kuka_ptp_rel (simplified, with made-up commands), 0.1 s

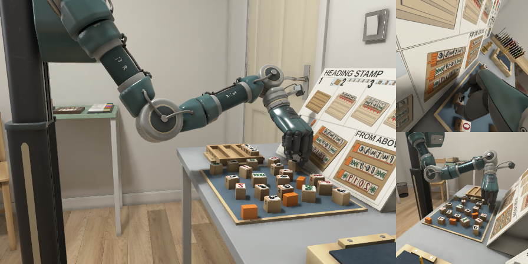R joints 29 10 -16 84 -21 -104 77, 589 -233 34, 1 1 -100, 30 -95 0, 11, tips 15 28 124, 15 64 125, 6 44 72, -10 40 64, -21 39 57. Torso joints 727. Base. Camera 196 -936 263, 19 96 -20, 98 -19 0

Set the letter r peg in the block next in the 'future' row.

PTP_REL {A1 0.18, A2 -0.04, A3 -0.01, A4 0.12, A5 -0.03, A6 -0.28, A7 -0.14}
GRIP(0.0)
SET_middle({middle_x 0.0, middle_y 0.1, middle_z -1.2})
SET_ring({ring_x 0.0, ring_y 0.0, ring_z -1.3})
SET_little({little_x 0.1, little_y 1.0, little_z -1.2})
